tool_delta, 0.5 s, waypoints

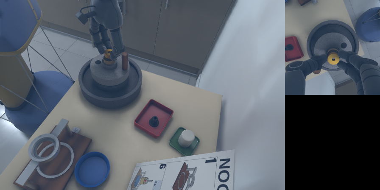R -78 401 474, -1 100 0, -63 -1 77, 25, tips 0 -24 177, 15 23 178, -15 24 178. Camera 577, 6 80 60, 100 -8 0

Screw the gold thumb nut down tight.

R501500500500500552482t500509496i500493497m500492497
